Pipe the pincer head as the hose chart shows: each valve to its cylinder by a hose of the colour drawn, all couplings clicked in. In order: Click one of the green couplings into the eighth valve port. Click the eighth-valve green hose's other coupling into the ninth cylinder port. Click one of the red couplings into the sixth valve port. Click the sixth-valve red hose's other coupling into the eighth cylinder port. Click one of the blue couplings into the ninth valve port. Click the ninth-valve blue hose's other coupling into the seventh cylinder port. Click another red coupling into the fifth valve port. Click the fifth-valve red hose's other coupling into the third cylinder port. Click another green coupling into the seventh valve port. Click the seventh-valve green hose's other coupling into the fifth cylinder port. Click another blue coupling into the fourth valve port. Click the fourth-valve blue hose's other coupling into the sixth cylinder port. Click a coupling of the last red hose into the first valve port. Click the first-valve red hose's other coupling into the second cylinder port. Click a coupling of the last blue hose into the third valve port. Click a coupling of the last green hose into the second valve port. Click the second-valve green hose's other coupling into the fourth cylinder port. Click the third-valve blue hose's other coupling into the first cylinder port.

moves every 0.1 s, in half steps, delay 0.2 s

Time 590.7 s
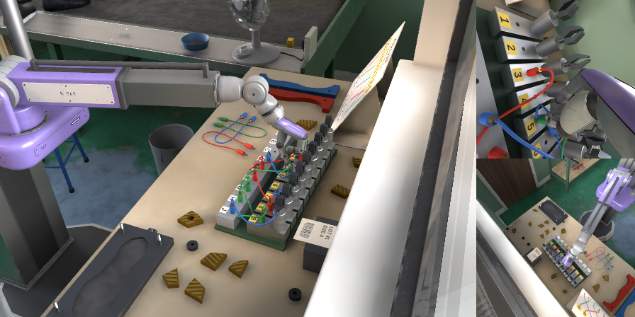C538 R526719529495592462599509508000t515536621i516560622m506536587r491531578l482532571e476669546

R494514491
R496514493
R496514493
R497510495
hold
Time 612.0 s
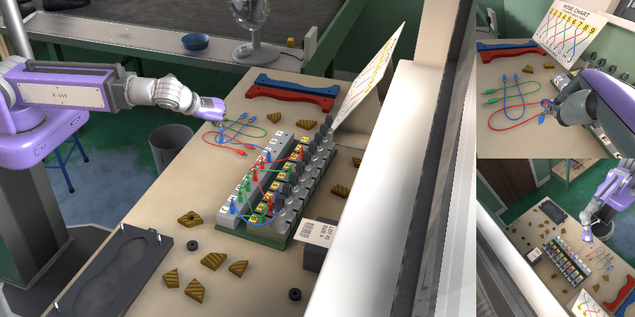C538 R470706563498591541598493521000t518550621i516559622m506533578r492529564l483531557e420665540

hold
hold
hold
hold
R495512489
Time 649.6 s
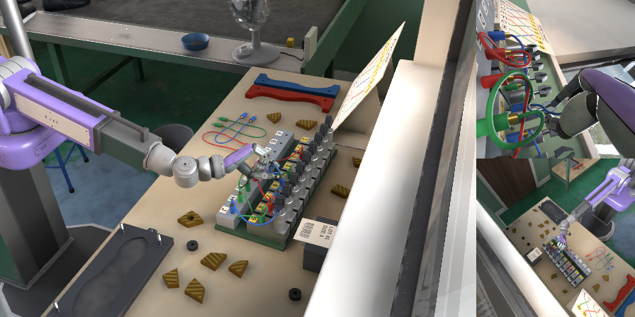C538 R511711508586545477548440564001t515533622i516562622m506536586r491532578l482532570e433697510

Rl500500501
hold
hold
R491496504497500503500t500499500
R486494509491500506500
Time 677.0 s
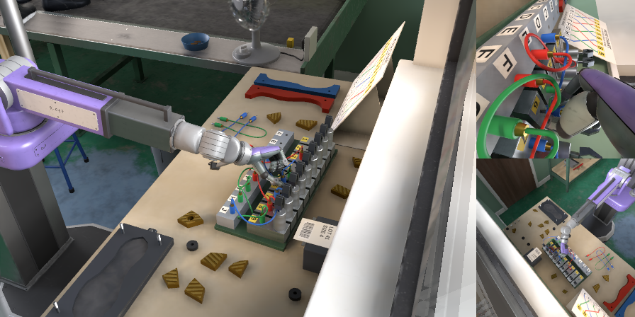C538 R518724514560571464558491581000t514533622i516558621m507533573r492529565l482531558e450685517

R498498500t502514495i502487496m500500498
R498494500t503516494i502485495l501500499
R500490498503500505500t503517494i503484494r500500498
R503488497507500515500t502512496i502488496m500500499
R503490495509500523500t502508498i501493498
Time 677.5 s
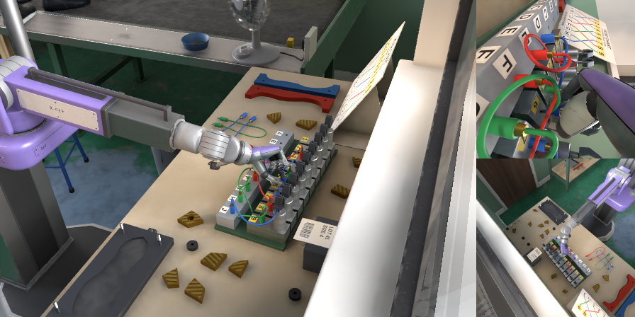C538 R518723514559572465558491581000t514534622i517557621m507533571r492529564l483531557e451684517

R503494497510500524500m500500501l501500501
R502496498508500519500m500500502l501500502
Rr499500500
R498498498
hold
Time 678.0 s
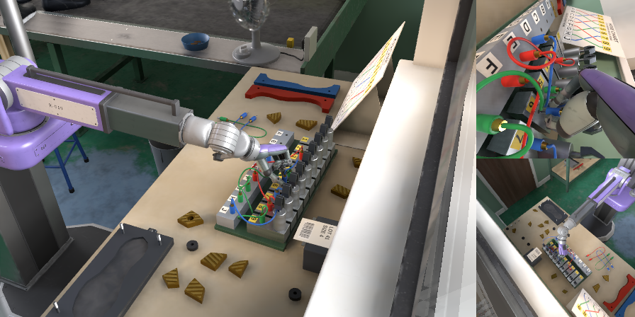C538 R519723514547583470559495580000t514534622i517558621m507533572r492529564l483530558e458679514

hold
R498500498
R498502498
R498504498
R498504498
hold
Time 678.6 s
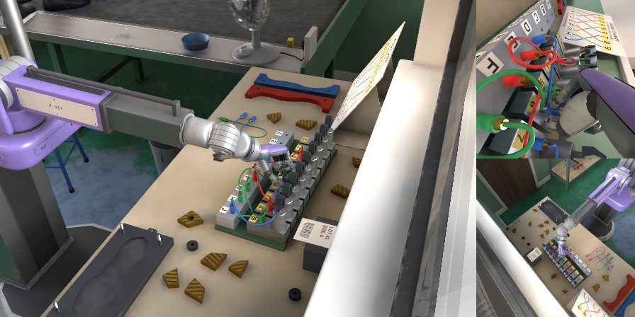C538 R519724514547583470559495580000t515534622i517558621m507533572r492529565l483530558e457679514

R498502500
hold
hold
Rt502510497i501491498
Rt502512496i501489497m500500499r500500498
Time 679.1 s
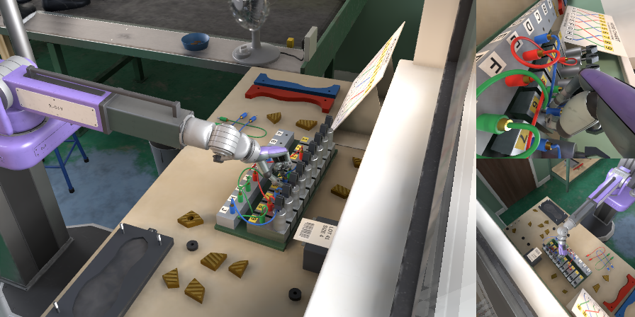C538 R519724514547583470559495580000t514534622i517558621m507533572r492529565l483530558e457680514

Rt502513495i501487496l501501500
Rt503518493i503483494
R500500498t503517494i503485495m500500499
R500502498t503516495i502487496l501500500
Rt503517494i500485494m500500499
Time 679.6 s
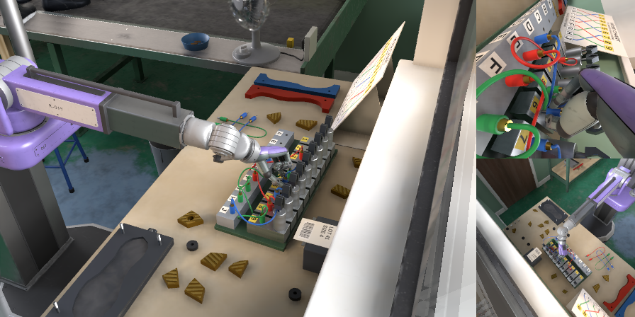C538 R519724514547583470559495580000t514534622i520556621m507533571r492529564l483531557e458680514

R497504497t503519493i500483493
R497506497t504521492i501480492
hold
hold
hold
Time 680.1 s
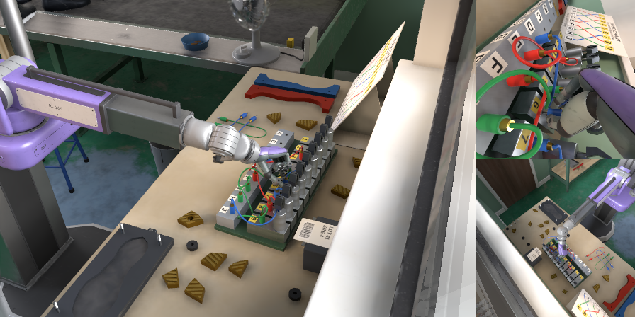C538 R519725514547583470559495580000t512535622i517557621m507533570r492529564l483531557e457681514

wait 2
R497504497
hold
R498504498
R498504498
R497506497
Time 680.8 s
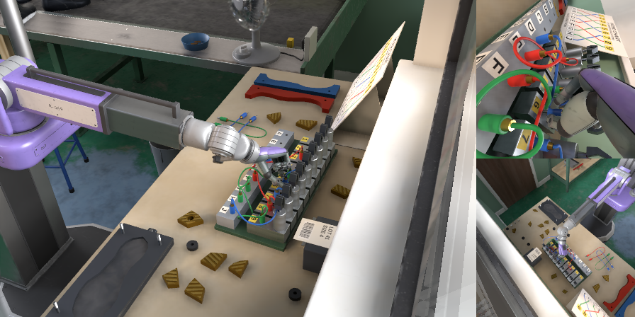C538 R518725514548583470559495580000t512535622i517557621m507533570r492529564l483531557e457681514

hold
hold
hold
R500506498
hold
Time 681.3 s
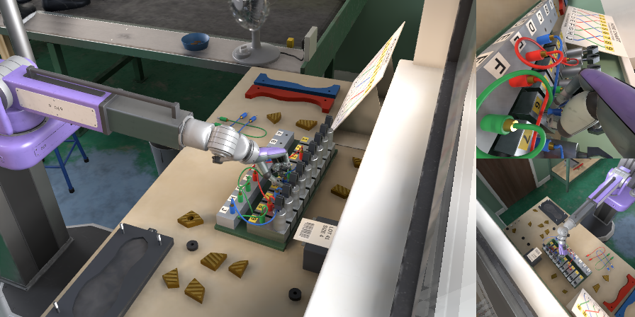C538 R518725514548583470559495580000t512535622i517557621m507533570r492529564l483531557e457681514

R499508496
hold
R499508496
hold
hold
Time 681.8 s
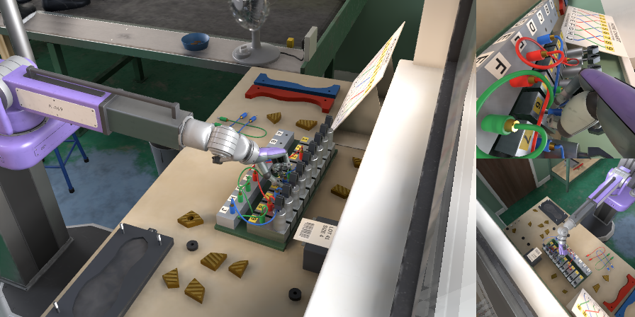C538 R518725514548583470559495580000t511535622i517557621m507533570r492529564l483531557e457681514

hold
R500502498
R498500500t505520492i503481493
R498498500t505514495i502487496m500500504r500500502l500500502
Rt504504498i498499499m499502509r500501506l500501509
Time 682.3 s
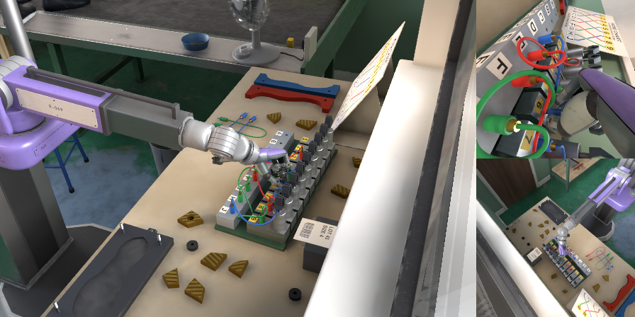C538 R518726514548583470559495580000t512535622i519556621m507533570r492529564l483531557e457681514

R500494498500500502500t504495500i494511502m499503515r500500509
R501490496501498506500t502493501i496515503m499503512r499502510l500501511
R505484493503496512500t501493501i497514502l500501507
R502478491506492515500t500497500m500501503r499502504
R502474491506492515500i500501500r500501502l500501502
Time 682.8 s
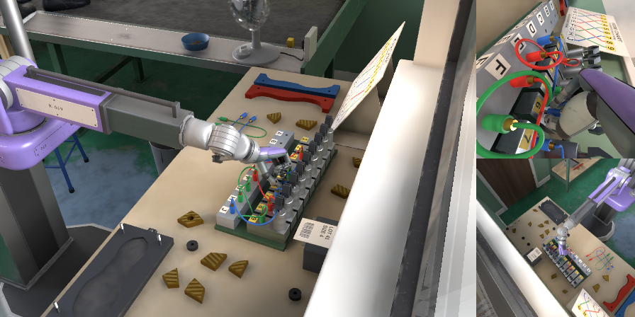C538 R518724514544585471558497581004t515531622i516564623m506536586r491531576l482532569e459679513

R500476492506492515500t500504500i500498500
R501482494505496511500i501496499
R499488494504498507500i500497500
hold
Ri500501500
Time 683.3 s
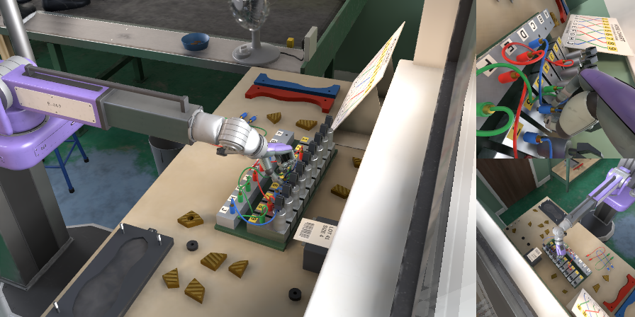C538 R518720512536590477554500584001t515533622i516563622m506536587r491532578l482532570e465673508

Ri500499500
Rt500504500i501496499
Rt500505500
Rt500505500
Rt500505500i499508501
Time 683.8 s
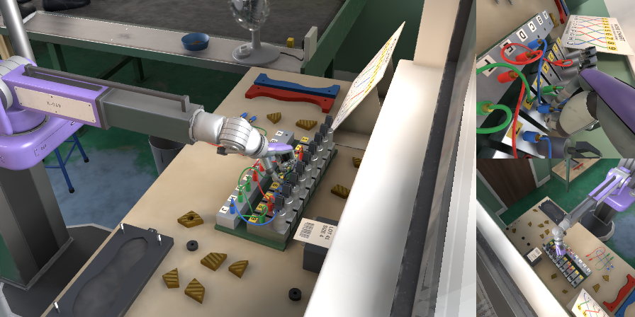C538 R518720512536591477554500584000t515536622i516561622m506536587r491532578l482532570e465672508

Rt500503499i499509501
Rt500505498i499502501m500500499r500499499l501500500
Rt500507496i500495499m500499496r500499496l501499497
Ri501493499m500498496l501499496
Rt500507497i501494499m500498496r500499496l501499496
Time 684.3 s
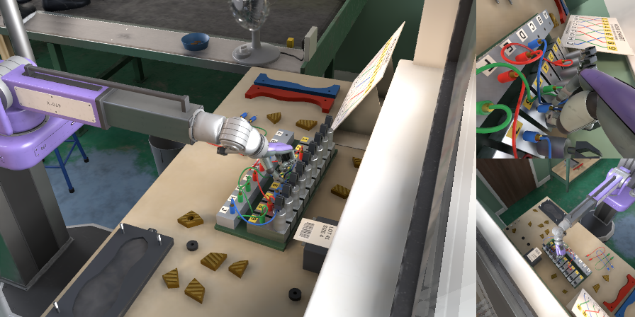C538 R518720512536591477554500584000t516542621i516564622m506536585r492531576l482532569e465672508

Rt500507498i501494499m500498496r500499496l501499496
Rt501508497i501493498m500498496r500499496l501500496
Rt501509496i501492498m501498496r500499496l501500497
Rt501510496i501491498m501498496r500499496l501500497
Rt500511496i501490498m501498496r500499496l501500497
Rt501512495i502489497m500499496r500499496l501500497
Rt501514494i502488497r500500496
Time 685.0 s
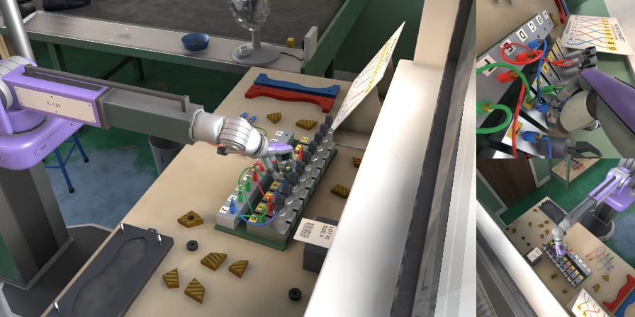C538 R518720512536591477554500584000t516543620i516562622m507535582r492529569l483531561e465672508

R498504498i502486496m500499496r500500496l501500498
R496510499m500499496
R495514497t501514494m500499496r500500497l500500499
R495518497m500499496r500500497
R497520497m501499496
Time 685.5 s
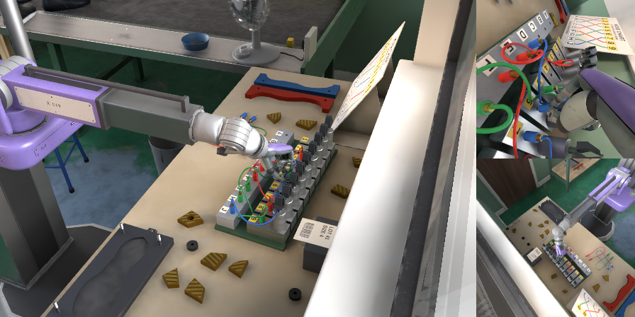C538 R518721512536591477554499584000t516544620i516562622m506535579r492529566l483531558e465673508

R499524496t502511495i502488497m501499496
R499524496t501505498i501494499r499501499l501500502
R499524494t501503499i501496499m500498498r499501502l501500504
R499520496m500499501r499501504l501500505
hold
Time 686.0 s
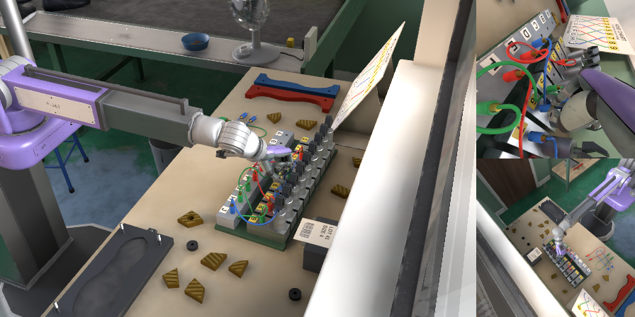C538 R518722512536590478554499584000t515544620i515564622m507534575r492529565l483531558e464675507

Rm500500503r500500503l501501504
hold
hold
R502510500
R502502502t501502500i501496500l500500501
R502500502t500501500i500499500m500500501
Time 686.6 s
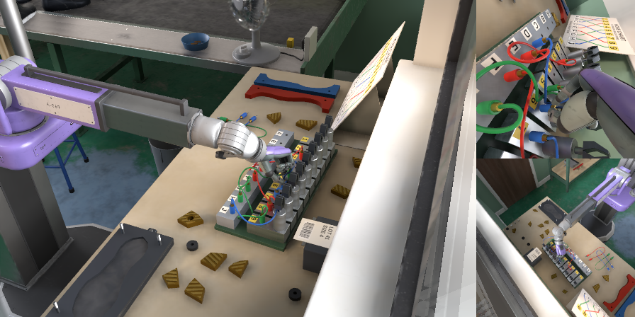C538 R518722512536590478554499584000t515544620i516564622m507534577r492529571l483531563e464675507

R500500500t500501499i500501500m500500499l500500499
R500498500t500501499i500502500m500500499l501500500
R498494500t500500499i500502500
R493482504t499499500i500502500m500500501
R484470510i500502500
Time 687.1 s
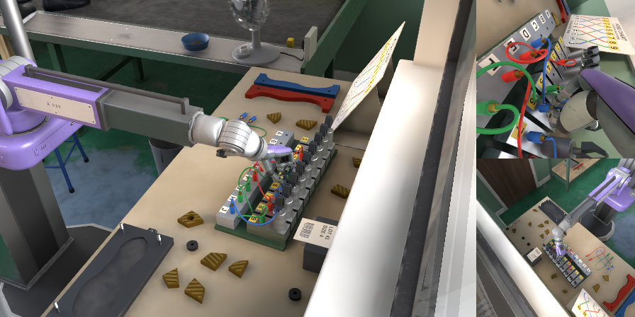C538 R518722512536591477554500584000t515542620i516565623m507534576r492529571l483531562e465674508

R471456517t499498500r500500501l500500501
R460446523t500492501i500503500m500501503r500501503l500500503
R451442530t500488501l499501506
R450444532i499502500m500501503r499501503l500501506
R464462523t500493501m500501503r499501503l500501505
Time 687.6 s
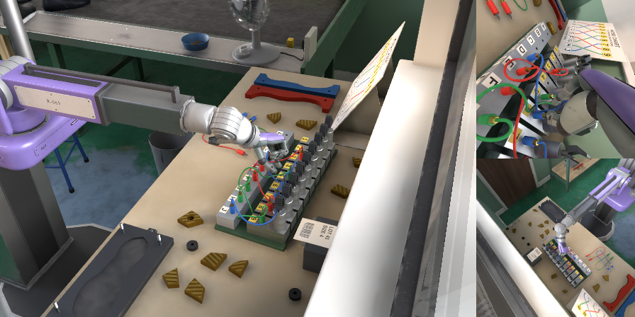C538 R511711517536591477554500584001t515535621i516568623m507535579r492530573l483531565e457665512

Ri499500500m500501503r499501503
Ri500498500m500501503
Rr500500501l500501502
Rm500500502
R494496501500504502500
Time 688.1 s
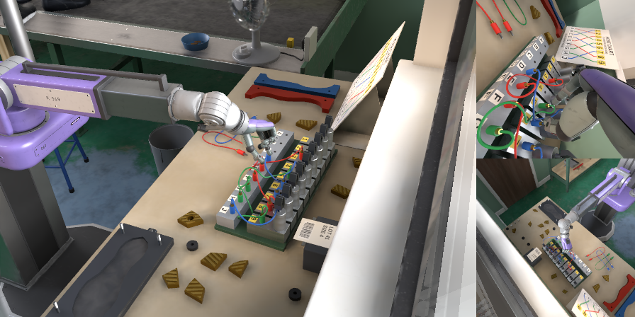C538 R507707520536591477554500584009t515528622i515567623m507536583r491531578l482532570e453661515

R489494507503512503500m500500502
R487492513508522506500
R487494515510532510500m499500502
R488496517513540511500
R486496520515546511500
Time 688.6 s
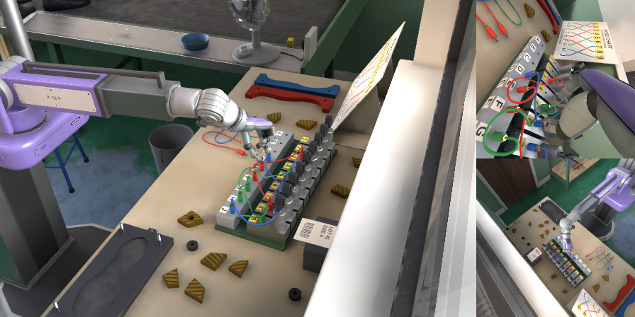C538 R504706522526594477568499573009t515528622i515567623m506536586r491531578l481532571e451660519

R485498524519550510500m500500501
R483500526519554510500
R482502529521554510500
R482504531521554510500
R482506531523554509500
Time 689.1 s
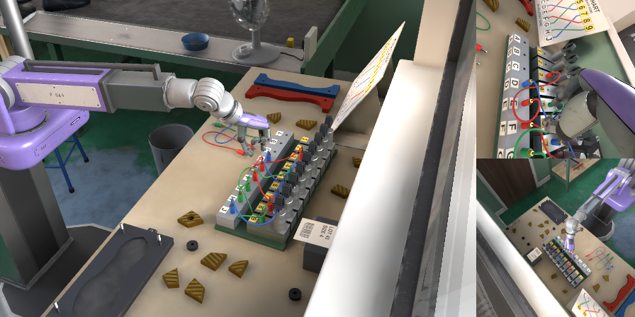C538 R500707528510598484592498540008t515528622i515567623m506536587r491531578l481532571e447659529

R480506531522554507500
R480508531520556506500
R479508534520556506500
R479510534521556503500
R479510535521556503500
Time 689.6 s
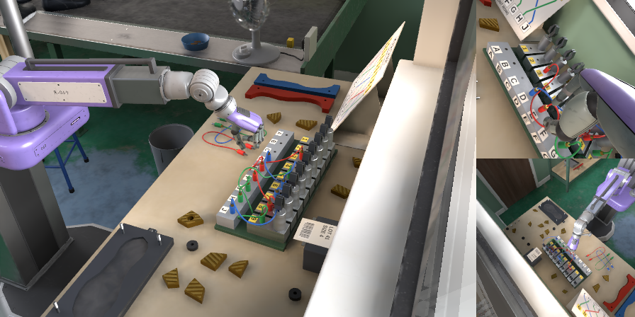C538 R496709537499600501600501493008t515528622i515567623m506536587r491531578l481532571e443660540

R479512535519556502500
R480512537519556502500
R477514536516556500500
R477514536516558498500
R478514538514558497500
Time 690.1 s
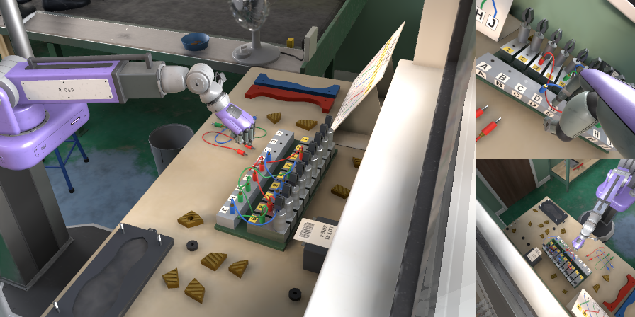C538 R490713548504598518582508443008t515528622i515567623m506536587r491531578l481532571e439663552

R478514538514558497500
R478514538511558495500
R478516538509558494500
R478516540506558492500
R480516539504558491500
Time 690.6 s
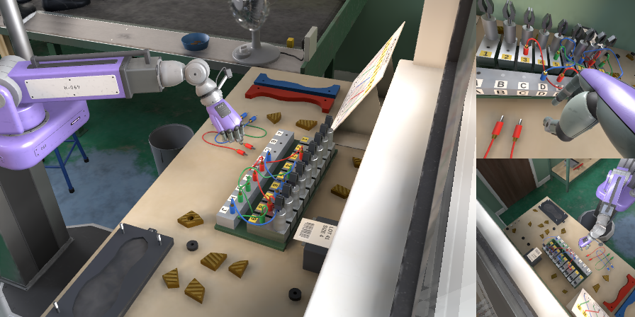C538 R486716557517596523549512414008t515528622i515567623m506536587r491531578l481532571e435667567

R480516539501558487500
R480516537498558484500
R480518537496556482500
R482518537494554481500
R486518536491554479500
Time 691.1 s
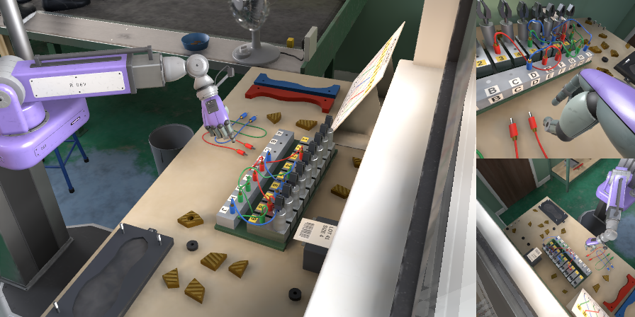C538 R482721567539592507498509400008t515528622i515567623m506536587r491531578l481532571e434673585

R487518534489552478500
R488518529486548476500
R489518525484544477500
R492516520484538477500
R495514515485534479500
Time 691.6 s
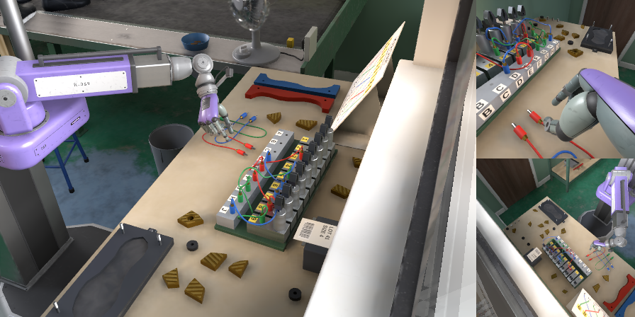C538 R479725573553582480461503408008t515528622i515567623m506536587r491531578l481532571e437682602

R497514513486528483500
R498518511489522486500
R499516506492514492500
hold
hold
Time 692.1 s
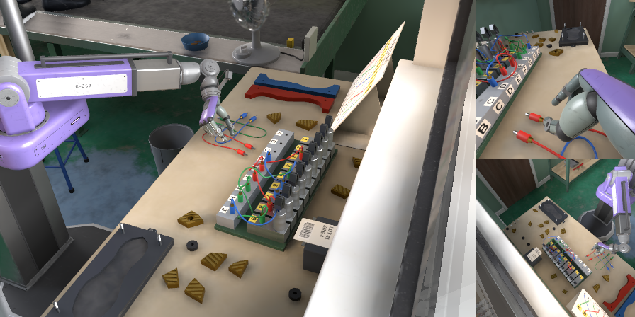C538 R479729576558571459442500419008t515528622i515567623m506536587r491531578l481532571e441692611

hold
R521512485495506505500
R541526474490510509500
R547534471492508508500
R533532474t501502500i500501500
R518526481t500503500i500498500
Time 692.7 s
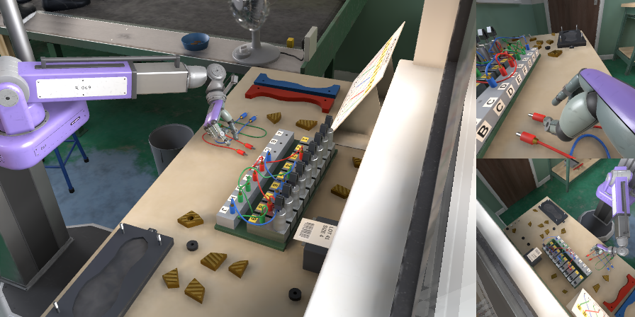C538 R484733573553571453438494421008t515528622i515567623m506536587r491531578l481532571e451697610

R508522490
R503520495t500502500
R500518498t500502499l501500500
R500514498500500500500t499506498i501494499m500499498r500499498l501500499
R500510498t497508498i501492499m500498496r500499496l502499496
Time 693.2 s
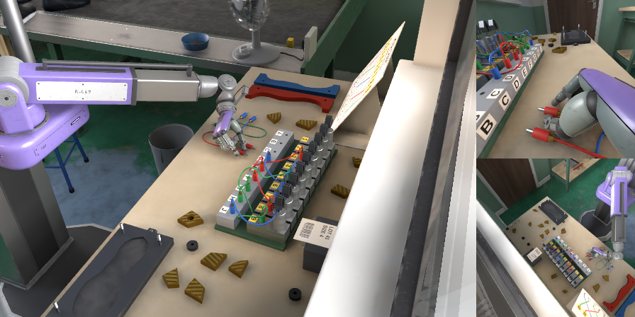C538 R488739570552571452438493422003t519533621i515565623m506536587r491531578l481532570e454702609

Rt497511497i502488498m500498496
Rt497509497i501489497m501498496r500499496l502499496
Rt497509497i501488497m501498496r500499496l502499496
Rm500498496r500499496l501499496
Rm500499496r500499496l501499496
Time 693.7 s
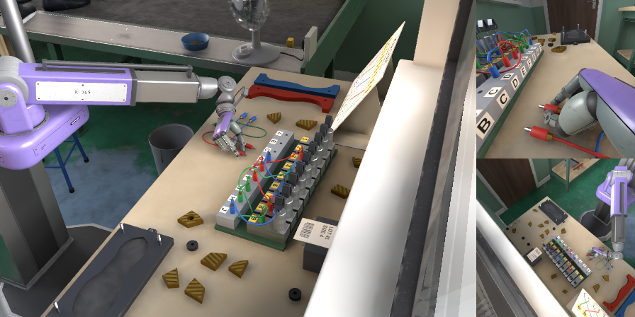C538 R488740570552570452438492422000t519538620i516563622m507533581r492530574l483531565e454703609

Rm500499496r500499496l501500496
Rm500499496r500499496
R502506498m500499496r500499496l500500498
R502504498m500499496r500499496l500500498
R502500498
R502496498m500500497r500500497l500501499
R502484500
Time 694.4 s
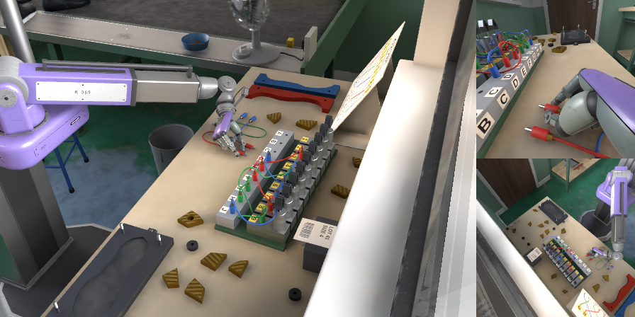C538 R488740569552570452438492422000t519538620i516563622m507531574r492528567l483530558e454703609

R504468501
R504458501497494503500t499505499i501492499m500501498r500501497
R506462501490486510500t499502500i501496499m500501500r500501498l501500501
R506474501491484512500m500501502r500501499l501500503
R504486501494490508500t500504499m500501504r500501501l501500504
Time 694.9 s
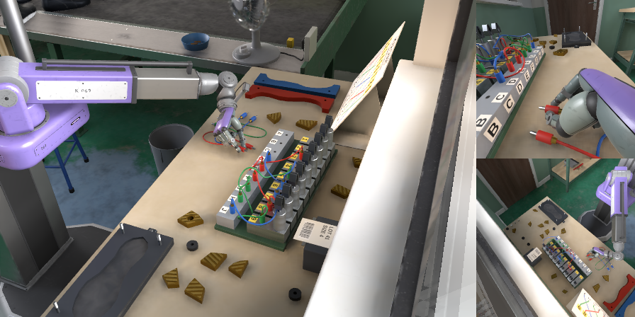C538 R489733570552571452442489420000t516536621i516561622m507532571r492529565l483531557e454698609

Rt500506499i500495499
hold
Rt500506498m500500502r499500500l500500503
hold
R502494500497496503500t501507498i501494499m500500501l500500502
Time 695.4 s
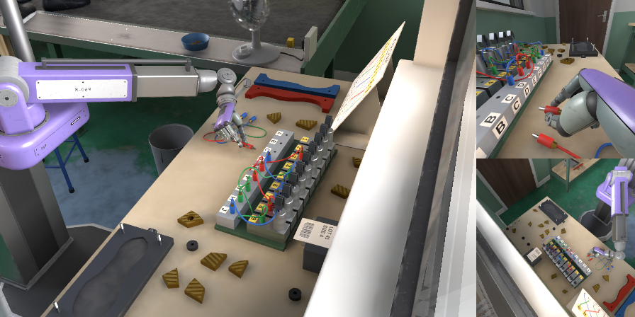C538 R490731570551572453446484417000t515536622i516561622m507533574r492530567l483531559e454697610

R508484500489482515500m500500499r500500498l501500501
R515474503481468525500t501508498l501500500
R517470504476462530500t501508497r500500497
R520470506475460532500t501509496i501492498m500500498r500500497l501500499
R522472505473458533500t501511496i501490498m500500497r500500496
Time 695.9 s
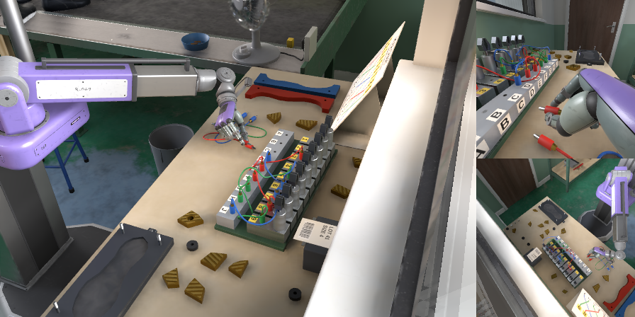C538 R493727571549574454465468412000t515536622i516561622m507533575r492529568l483531560e452696610

R524474505475458532500t501512495i501488497l501500499
R524476505474458531500t501513495i502487496m500500497l500500499
R524478507474458531500t501515494i502486496r500500497
R524480507473458533500t502516494i502485496l500500499
R524482507473458533500
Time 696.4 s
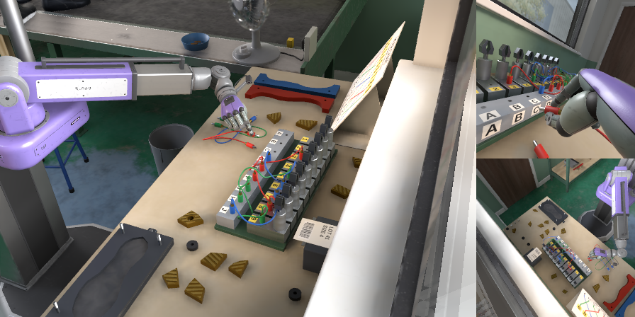C538 R498722572544577453505446416000t515537622i516560622m507533571r492529565l483531558e448695609

R524482505474458531500
R526484504476458530500
R526484504475458532500
R526486506475458532500
R526488506475458532500
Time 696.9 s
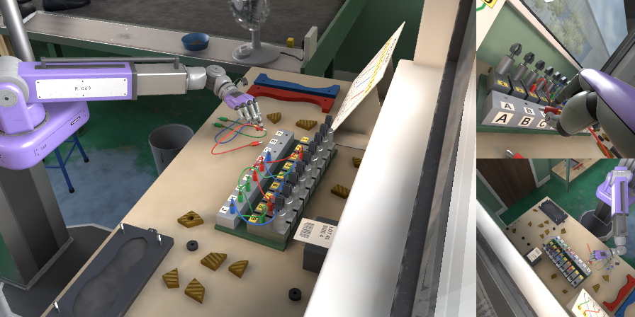C538 R505718574539578450549437440000t515536622i516560622m507533570r492529564l483531557e445692605

R526490506477458532500
R526490504475458532500
R526492506475458532500
R526494506477458532500
R526496504477458532500
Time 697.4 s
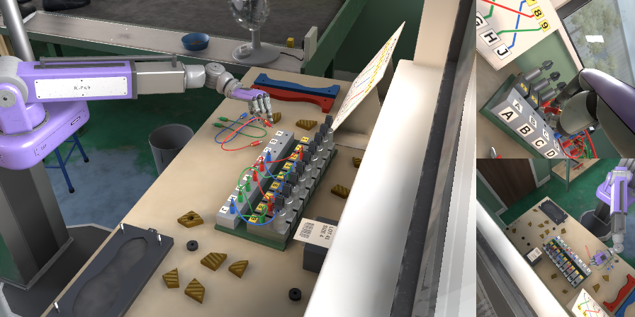C538 R512716576535576445582447477000t515536622i516560622m507533570r492529564l483531557e446686599

R526496504477458532500
R523498503477458532500
R523500503477460532500
R521504503478464530500
R519506502482468527500
